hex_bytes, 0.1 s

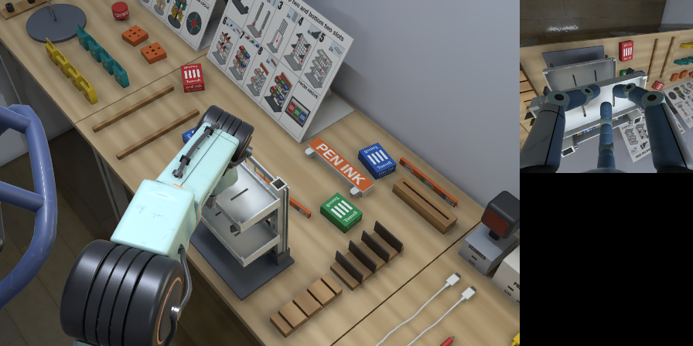R -110 919 699, -19 92 35, -6 -37 93, 21, tips 0 -18 147, 16 9 146, -17 9 147. Base. Camera 2062, -1 79 62, 100 1 0

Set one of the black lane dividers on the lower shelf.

7EB7F27E87FF80084ED99800800800800800800800800800800800800
